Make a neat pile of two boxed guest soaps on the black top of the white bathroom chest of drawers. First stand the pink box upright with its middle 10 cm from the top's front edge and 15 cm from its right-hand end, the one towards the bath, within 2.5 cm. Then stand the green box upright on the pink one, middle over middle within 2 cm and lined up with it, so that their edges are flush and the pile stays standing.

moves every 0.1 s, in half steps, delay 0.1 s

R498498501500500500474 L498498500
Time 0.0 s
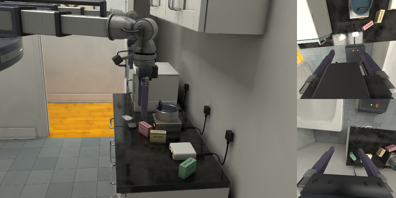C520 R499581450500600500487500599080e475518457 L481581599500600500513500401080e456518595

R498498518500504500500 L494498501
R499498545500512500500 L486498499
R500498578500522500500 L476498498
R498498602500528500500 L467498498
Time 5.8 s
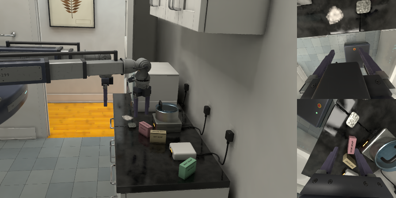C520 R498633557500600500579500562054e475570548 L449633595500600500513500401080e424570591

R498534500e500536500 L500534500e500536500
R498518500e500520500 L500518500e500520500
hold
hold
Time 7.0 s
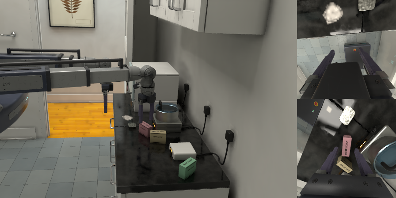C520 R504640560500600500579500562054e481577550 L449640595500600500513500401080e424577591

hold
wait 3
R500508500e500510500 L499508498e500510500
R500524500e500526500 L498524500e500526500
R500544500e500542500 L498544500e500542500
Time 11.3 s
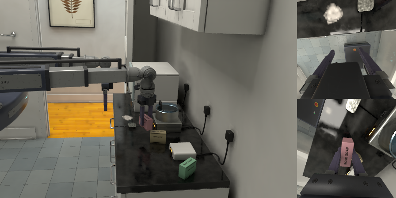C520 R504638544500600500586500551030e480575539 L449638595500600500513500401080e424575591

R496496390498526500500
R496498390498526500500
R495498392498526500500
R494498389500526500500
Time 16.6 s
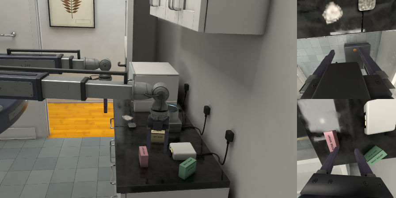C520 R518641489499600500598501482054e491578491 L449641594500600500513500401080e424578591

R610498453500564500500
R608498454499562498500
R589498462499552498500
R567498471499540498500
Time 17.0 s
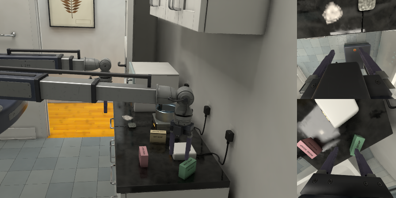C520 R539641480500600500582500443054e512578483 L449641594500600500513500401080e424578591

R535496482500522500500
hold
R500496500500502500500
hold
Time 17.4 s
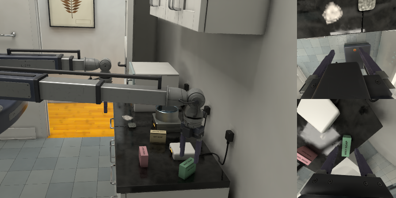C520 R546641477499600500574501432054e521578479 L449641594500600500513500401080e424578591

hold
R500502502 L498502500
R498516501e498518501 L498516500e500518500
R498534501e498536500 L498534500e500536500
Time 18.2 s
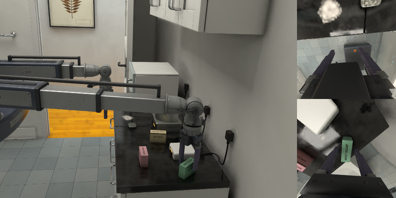C520 R546650477500600500574500432054e521586480 L449650594500600500513500401080e424586591

hold
L498504500
L500496500
hold
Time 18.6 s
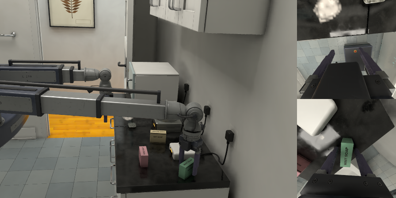C520 R546654477500600500574500432054e521591480 L449654594500600500513500401080e424591591

hold
R498498500500500500470
hold
hold
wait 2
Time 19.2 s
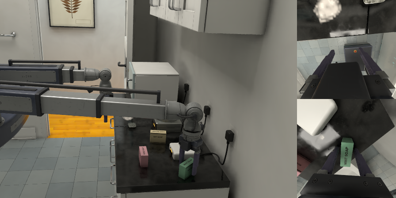C520 R546654477500600500574500432046e521591480 L449654594500600500513500401080e424591591

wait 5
R500498502500500500490
hold
R499498504
hold
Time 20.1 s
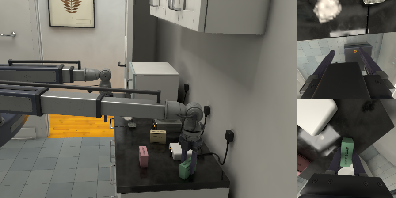C520 R546654478500600500574500432030e521591480 L449654594500600500513500401080e424591591

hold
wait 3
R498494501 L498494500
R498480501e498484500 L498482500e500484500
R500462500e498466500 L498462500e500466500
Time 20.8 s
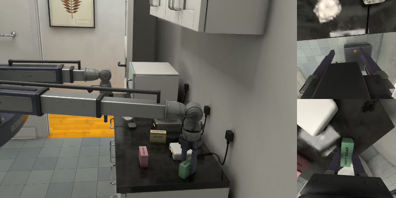C520 R546654478500600500574500432030e521591480 L449654594500600500513500401080e424591591

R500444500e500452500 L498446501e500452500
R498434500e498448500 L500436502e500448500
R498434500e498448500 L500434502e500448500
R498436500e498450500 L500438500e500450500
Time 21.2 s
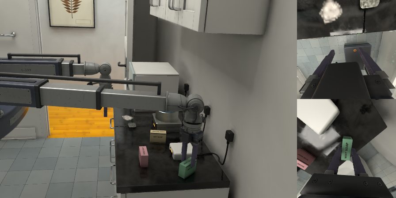C520 R546645478499600500574500432031e521583480 L449645595500600500513500401080e424583591

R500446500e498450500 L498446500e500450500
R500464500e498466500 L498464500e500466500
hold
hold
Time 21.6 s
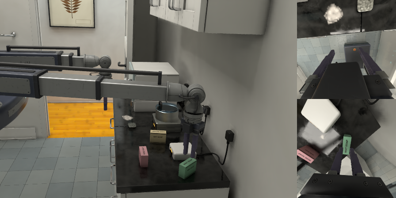C520 R546637478500600500574500432020e521574480 L449637594500600500513500401080e424574591

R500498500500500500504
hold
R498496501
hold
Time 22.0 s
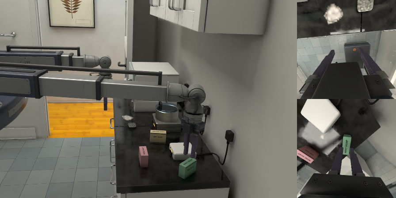C520 R546637478499600500574500432024e521574480 L449637594500600500513500401080e424574591

R498496501500500500530
hold
R498496501500502500500
hold
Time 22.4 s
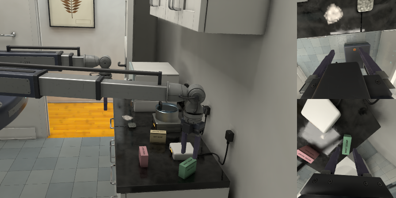C520 R546637478499600500574500432046e521574480 L449637594500600500513500401080e424574591

R498496501500502500500
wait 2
R500498500
R500508500e500510500 L498508500e500510500
R500524500e500528500 L498526500e500528500
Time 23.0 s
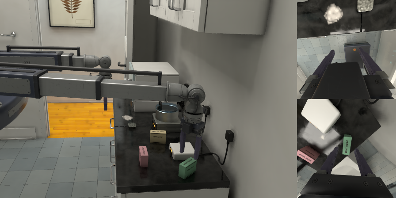C520 R546637478499600500573501431054e521574480 L449637594500600500513500401080e424574591

R498544500e498542500 L500544500e500542500
R498556500e498550500 L500558500e500550500
R498562500e498552500 L500562502e500552500
R500560500e500550500 L498562501e500550500
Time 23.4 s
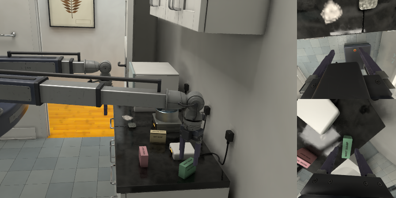C520 R546645478499600500573501431054e521581480 L449645594500600500513500401080e424581591

R500554500e500550500 L498554501e500550500
R500538500e500542500 L498540500e500542500
hold
L500502500
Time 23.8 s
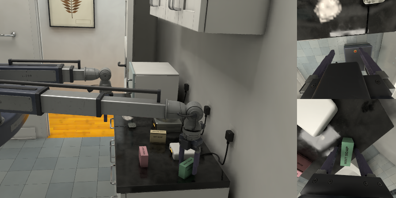C520 R546654478499600500573501431054e521591480 L449654594500600500513500401080e424591591

hold
R498496501
hold
R498498501500500500470
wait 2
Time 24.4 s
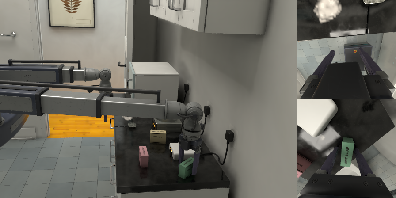C520 R546654478499600500573501431054e521591480 L449654594500600500513500401080e424591591

R500498500
hold
hold
hold
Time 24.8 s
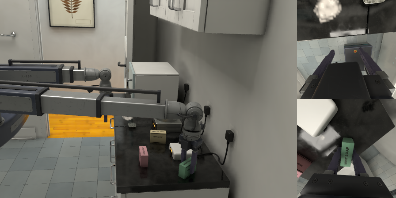C520 R546654478499600500573501431030e521591480 L449654594500600500513500401080e424591591

hold
hold
hold
R498498500500500500490
hold
R497498497
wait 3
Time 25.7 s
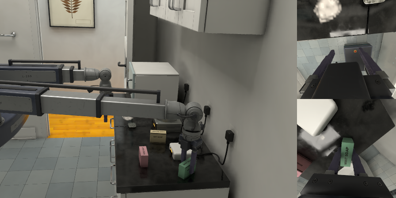C520 R545654478499600500573501431030e521591480 L449654594500600500513500401080e424591591

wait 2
R500494500 L498494500
R500482500e500484500 L498482500e500484500
R500464500e498468500 L498464500e500468500
R498446501e498454500 L500446500e500454500
R498434501e498448501 L500436500e500448500
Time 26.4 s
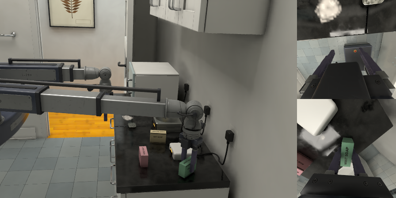C520 R546651478499600500573501431030e521589480 L449651594500600500513500401080e424589591

R498432501e498450501 L498434501e500450500
R500436500e498450500 L498436501e500450500
R500444500e498450500 L498446501e500450500
R498462500e498464500 L500462500e500464500
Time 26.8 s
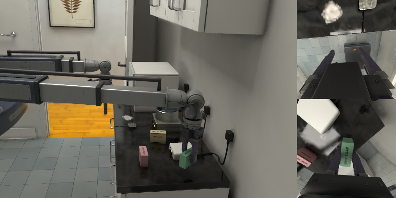C520 R545641478499600500573501431030e521578480 L449641594500600500513500401080e424578591

hold
hold
hold
hold
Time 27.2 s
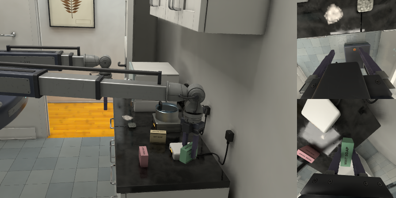C520 R545637478499600500573501431030e521574480 L449637594500600500513500401080e424574591

hold
R475496510500486500500
R447496522500470500500
R415496537500452498500
R397496543500440498500
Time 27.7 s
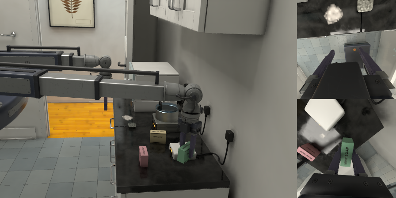C520 R541637479499600500578501438030e517574481 L449637594500600500513500401080e424574591

R388496547500434500500
R388496547500434502500
R390498547500434502500
R391498543502436500500
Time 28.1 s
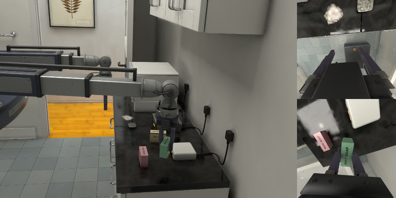C520 R521637488500600500597500474030e496574489 L449637594500600500513500401080e424574591

R409498538502446500500
R432498527500460500500
R463498516500478502500
hold
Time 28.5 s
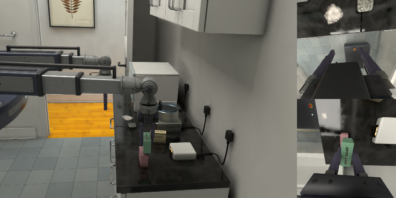C520 R504637495500600500599500510030e479574495 L449637594500600500513500401080e424574591

hold
R500498500500500500500
hold
R498502500 L498502500
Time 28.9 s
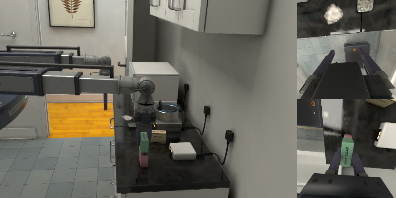C520 R502637495499600500599501514030e477574495 L449637594500600500513500401080e424574591

R500510500e498514500 L498512500e500514500
R500520500e498522500 L498520500e500522500
R500520500e498522500 L500520500e500522500
hold
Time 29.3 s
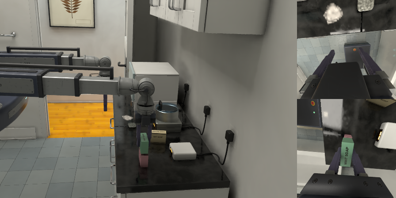C520 R502639495499600500599501514030e477576495 L449639594500600500513500401080e424576591

hold
hold
hold
R500498500500500500524
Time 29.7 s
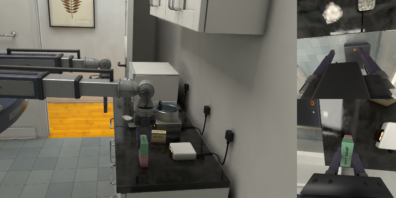C520 R502640495499600500599501514030e477577495 L449640594500600500513500401080e424577591

hold
hold
hold
hold
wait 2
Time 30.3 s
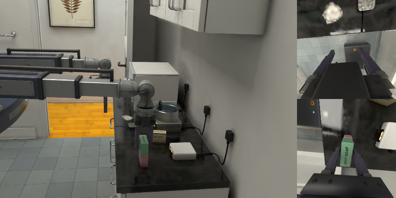C520 R502640495499600500599501514046e477577495 L449640594500600500513500401080e424577591

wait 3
R498496501 L498496501
R498486501e498488500 L498486501e500488500
R498470500e498472500 L500470500e500472500
R500452500e500458500 L500454500e500458500
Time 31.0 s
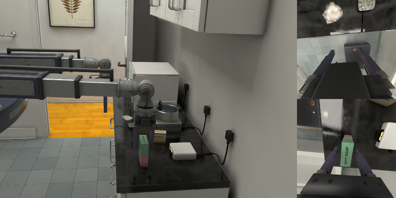C520 R502640495499600500599501514054e477577496 L449640595500600500513500401080e424577591

R500440500e500450500 L500440500e500450500
R500434500e500448500 L498434500e500448500
R500436500e498450500 L500436500e500450500
R500434500e498450500 L500434500e500450500
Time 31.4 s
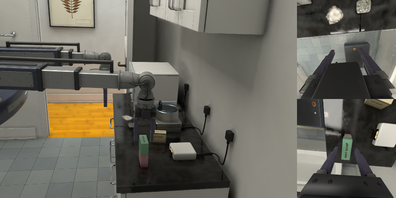C520 R502631495499600500599501514054e477568496 L449631594500600500513500401080e424568591

R498436500e498450500 L500436500e500450500
R498436500e498450500 L498436500e500450500
R498442500e498450500 L498442500e500450500
R500454500e498456500 L498454500e500456500
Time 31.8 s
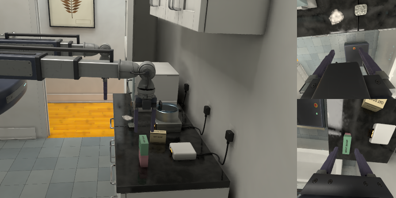C520 R502621495499600500599501514054e477558495 L449621594500600500513500401080e424558591

hold
hold
hold
hold
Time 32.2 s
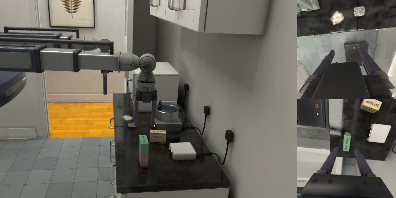C520 R502615495499600500599501514054e477552495 L449615594500600500513500401080e424552591

hold
hold
hold
hold
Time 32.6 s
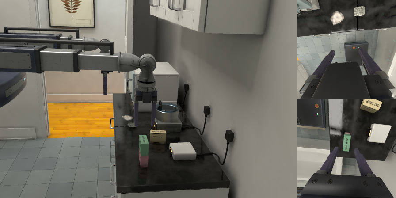C520 R502615495499600500599501514054e477552495 L449615594500600500513500401080e424552591

hold
hold
hold
hold
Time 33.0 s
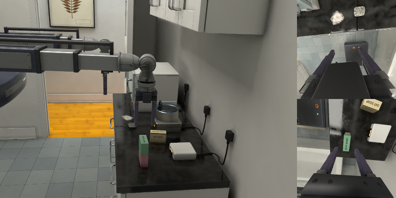C520 R502615495499600500599501514054e477552495 L449615594500600500513500401080e424552591

done
